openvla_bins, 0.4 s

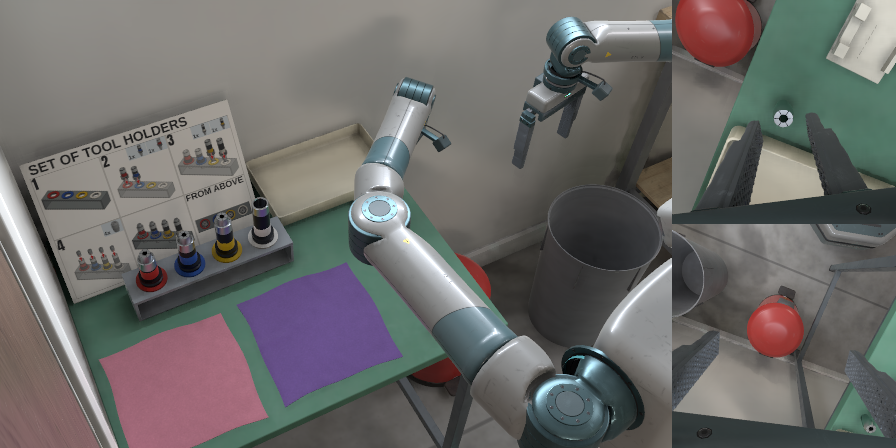R 419 -160 1646, -1 64 77, -77 49 -42, 128. L 123 -88 1764, -11 59 80, -49 66 -56, 45. Base. Camera 1366, 1 -64 -77

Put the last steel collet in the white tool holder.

128 128 128 128 128 128 255 128 138 140 128 127 127 89 128 128 128
